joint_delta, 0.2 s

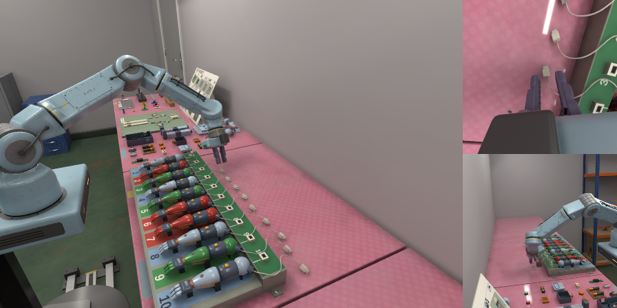R joints -34 67 -40 75 -9 60 54, 673 53 19, 2 -52 -86, -88 -42 23, 23. Torso joints 513. Base. Camera 360 -822 492, 33 84 -44, 92 -38 -3

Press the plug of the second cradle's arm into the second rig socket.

R500504501502502496502497
